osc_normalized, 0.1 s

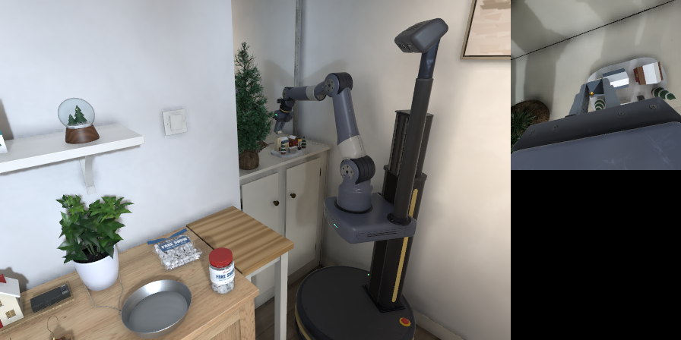R 277 -520 239, 21 -33 -92, -86 -51 -1, 27. Base. Camera 667 1070 648, -15 -92 -37, -99 17 -2

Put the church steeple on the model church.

[0.002, 0.001, -0.017, 0.000, 0.000, 0.000, 0.99, 0.000, 0.000, 0.000]
